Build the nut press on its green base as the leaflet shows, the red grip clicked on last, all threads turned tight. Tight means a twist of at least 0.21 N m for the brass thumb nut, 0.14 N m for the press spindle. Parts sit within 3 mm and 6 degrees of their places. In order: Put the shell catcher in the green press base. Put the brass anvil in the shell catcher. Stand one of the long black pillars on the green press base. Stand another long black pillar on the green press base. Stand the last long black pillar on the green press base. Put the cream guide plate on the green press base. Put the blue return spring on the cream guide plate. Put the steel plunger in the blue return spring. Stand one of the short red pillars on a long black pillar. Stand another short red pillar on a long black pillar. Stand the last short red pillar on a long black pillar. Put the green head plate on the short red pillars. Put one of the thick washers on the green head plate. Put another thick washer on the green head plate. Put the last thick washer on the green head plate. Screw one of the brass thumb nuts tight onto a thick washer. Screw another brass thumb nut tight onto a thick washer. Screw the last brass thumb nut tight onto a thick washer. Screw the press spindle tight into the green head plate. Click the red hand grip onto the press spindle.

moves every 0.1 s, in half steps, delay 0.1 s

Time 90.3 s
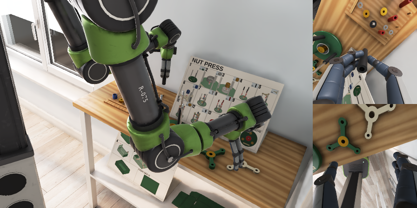C532 R572666433500600500561500421126t500425646i512574647m488574647e509607375 L525642537500600500507500600006t500512644i512489646m488489646e453607472

L525440381500518500500
L523442380498520500500
L523444380498520500500
L523444380498520500500
L525444381498518502500
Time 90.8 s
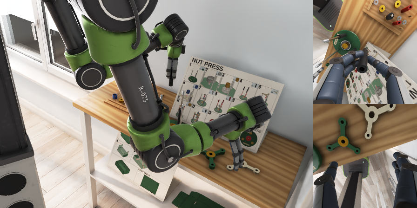C532 R572666433500600500561500421126t500425646i512574647m488574647e509607375 L530630512500600501521499598006t500512644i512489646m488489646e452608465

L526446379498518502500
L526450379498520500500
L526456379500520500500
L522468388500518500500
L520486402500516500500
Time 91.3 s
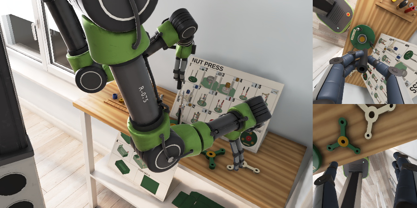C532 R572666433500600500561500421126t500425646i512574647m488574647e509607375 L536620488500600500534500594006t500512644i512489646m488489646e456607460

L513506429498512500500
L505520458
L501524482
hold
hold
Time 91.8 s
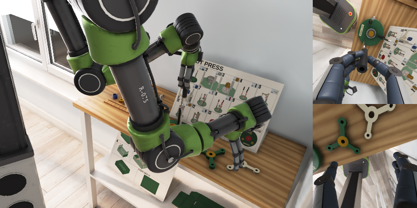C532 R572666433500600500561500421126t500425646i512574647m488574647e509607375 L539620474500600500541500591006t500512644i512489646m488489646e456607456

hold
hold
L498506500498496502500
L498512502496492501500
L498520502493490503500
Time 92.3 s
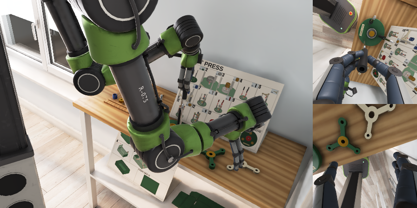C532 R572666433500600500561500421126t500425646i512574647m488574647e509607375 L539622473500600499541501591006t500512644i512489646m488489646e456607456

L498522502491488503500
L498522502491490505500
L498522502493492503500
L498520500
L498518500
